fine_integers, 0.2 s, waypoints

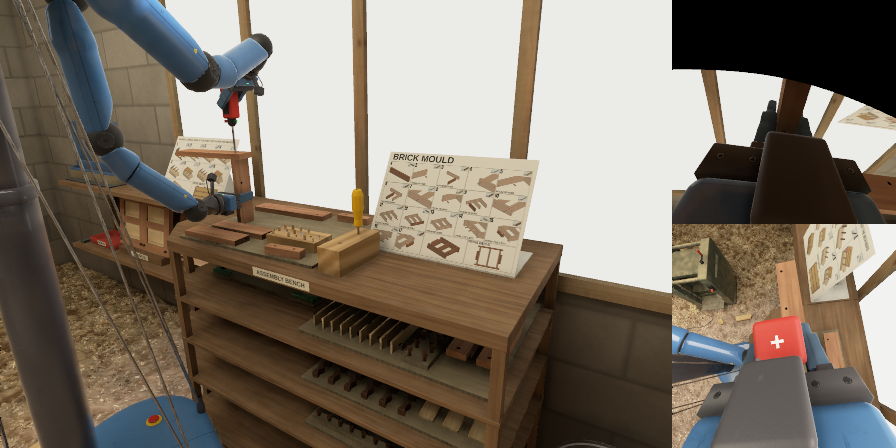R 480 311 421, -32 62 -71, 88 47 1, 46. L 514 315 106, 90 44 0, -44 90 0, 22. Base. Camera 32 -1132 455, 48 82 -30, 86 -51 -3
48026,31102,42053,-12505,-20830,-5187,4614,51418,31459,10599,-3568,15457,3523,2215,0,0,0

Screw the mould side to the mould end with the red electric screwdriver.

47955,31144,40544,-12638,-20800,-5175,3651,51474,31497,10561,-3568,15468,3659,0,-17,-11,-1
